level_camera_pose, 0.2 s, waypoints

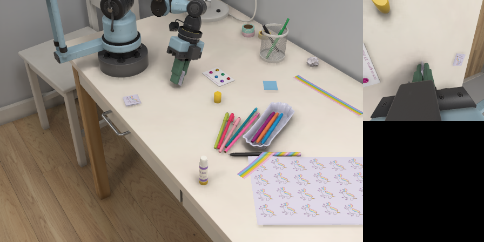R -29 776 1173, -28 93 -25, -71 -37 -60, 6. Camera 802, -1 62 78, 100 2 0
R493694543472593475429463440006

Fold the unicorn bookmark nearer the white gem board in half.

R492695544467590472431457442028
